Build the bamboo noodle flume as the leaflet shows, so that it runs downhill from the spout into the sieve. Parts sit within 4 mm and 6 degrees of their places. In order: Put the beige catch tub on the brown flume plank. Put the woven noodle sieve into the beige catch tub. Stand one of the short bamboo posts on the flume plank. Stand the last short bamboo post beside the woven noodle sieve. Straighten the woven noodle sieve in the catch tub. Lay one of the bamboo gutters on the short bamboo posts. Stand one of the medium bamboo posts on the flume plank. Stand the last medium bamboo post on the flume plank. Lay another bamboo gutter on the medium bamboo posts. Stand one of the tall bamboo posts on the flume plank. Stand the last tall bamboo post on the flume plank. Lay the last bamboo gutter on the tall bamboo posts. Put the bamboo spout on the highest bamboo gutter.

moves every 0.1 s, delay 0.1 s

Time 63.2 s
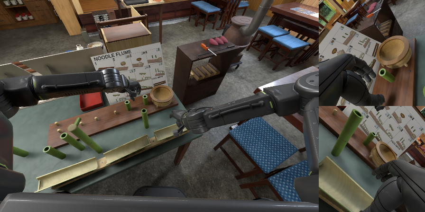C553 R520637323500600500460500592081t513491603i518588604m503589605r489589602l476586587e596555297 L466615351501600501464501407034t512484605i518437605m503438605r489437602l477435592e394555290

L442469472
L442469472
R500499499 L443469472
L443468471
L443469471499500501500
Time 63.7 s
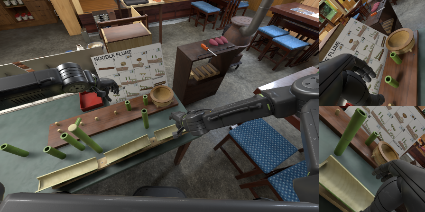C553 R520638322500600500460500592081t513491603i518588604m503589605r489589602l476586587e596556297 L444603340501600501463501407034t512484605i518437605m503438605r489437602l477435592e379550268

L442469471
L443469472
L444470472
L446470473
L452473476
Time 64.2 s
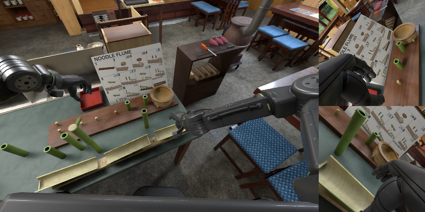C553 R520638323500600500460500592081t513491603i518588604m503589605r489589602l476586587e596556297 L421591330500600501463501407034t512484605i518437605m503438605r489437602l477435592e372551245

L460478479
L474485486
L486492492
hold
hold
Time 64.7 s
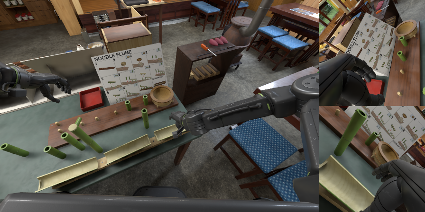C553 R520638323500600500460500592081t513491603i518588604m503589605r489589602l476586587e596556297 L411586325500600500463500407034t512484605i518437605m503438605r489437602l477435592e371551236

hold
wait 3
R502499498 L502499499
hold
hold
hold
